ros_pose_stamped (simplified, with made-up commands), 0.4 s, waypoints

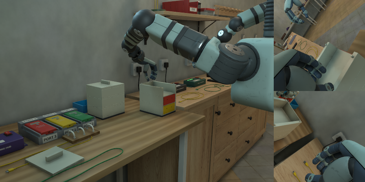R 509 -148 228, 15 5 -99, 91 39 15, 19, tips 13 23 104, 18 55 105, 3 55 105, -10 55 102. L 565 120 184, 1 -12 -99, 0 99 -12, 21, tips 13 -22 104, 18 -56 105, 3 -56 105, -10 -56 102. Base. Camera -392 850 399, 81 -55 -23, -56 -83 0
right_pose: {position: {x: 0.5087, y: -0.1482, z: 0.2278}, orientation: {x: 0.547, y: 0.834, z: 0.060, w: 0.048}}
right_gripper: {position: 0.0194}
right_thumb: {thumb_x: 0.0127, thumb_y: 0.0232, thumb_z: 0.1044}
right_index: {index_x: 0.0176, index_y: 0.0554, index_z: 0.1053}
right_middle: {middle_x: 0.0030, middle_y: 0.0549, middle_z: 0.1055}
right_ring: {ring_x: -0.0102, ring_y: 0.0554, ring_z: 0.1018}
left_pose: {position: {x: 0.5648, y: 0.1200, z: 0.1837}, orientation: {x: 0.000, y: 0.998, z: -0.059, w: 0.004}}
left_gripper: {position: 0.0210}
left_thumb: {thumb_x: 0.0130, thumb_y: -0.0223, thumb_z: 0.1041}
left_index: {index_x: 0.0177, index_y: -0.0557, index_z: 0.1053}
left_middle: {middle_x: 0.0030, middle_y: -0.0562, middle_z: 0.1052}
left_ring: {ring_x: -0.0104, ring_y: -0.0564, ring_z: 0.1023}
base: {forward: 0.0000, left: 0.0000, turn_left: 0.000}

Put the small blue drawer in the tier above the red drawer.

right_pose: {position: {x: 0.5092, y: -0.1474, z: 0.2276}, orientation: {x: 0.547, y: 0.834, z: 0.060, w: 0.048}}
right_gripper: {position: 0.0204}
right_thumb: {thumb_x: 0.0127, thumb_y: 0.0226, thumb_z: 0.1044}
right_index: {index_x: 0.0176, index_y: 0.0556, index_z: 0.1054}
right_middle: {middle_x: 0.0030, middle_y: 0.0544, middle_z: 0.1047}
right_ring: {ring_x: -0.0107, ring_y: 0.0549, ring_z: 0.1018}
left_pose: {position: {x: 0.5647, y: 0.1203, z: 0.1853}, orientation: {x: 0.001, y: 0.998, z: -0.058, w: 0.004}}
left_gripper: {position: 0.0207}
left_thumb: {thumb_x: 0.0131, thumb_y: -0.0222, thumb_z: 0.1041}
left_ring: {ring_x: -0.0103, ring_y: -0.0557, ring_z: 0.1022}
base: {forward: 0.0005, left: 0.0005, turn_left: 0.001}
